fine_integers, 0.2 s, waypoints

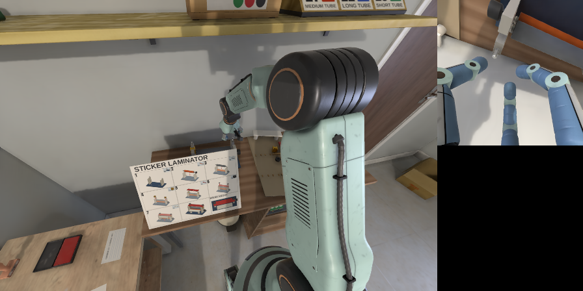R 589 -16 199, 36 -11 -93, 27 96 0, 35, tips 0 -42 147, 15 9 147, -15 9 147. Base. Camera 47 189 715, 67 -19 -72, -27 -96 0
58882,-1559,19858,3798,27289,-817,3496,0,-4162,14665,1490,890,14682,-1524,855,14664,0,0,0

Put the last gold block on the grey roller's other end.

58141,-7267,19027,4242,27192,-981,3481,0,-4157,14668,1476,891,14686,-1510,856,14668,-14,-12,0
